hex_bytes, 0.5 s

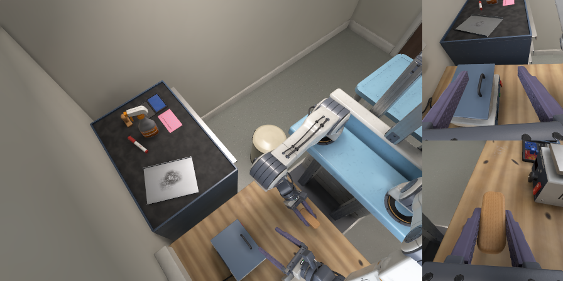R 325 1145 175, 57 54 -62, -73 0 -68, 35. L 124 938 76, -65 47 59, 70 9 71, 80. Camera 1213, -8 89 45, 100 9 0

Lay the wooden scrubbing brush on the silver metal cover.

9F19E33956427FB91AAEB800800800800800800000
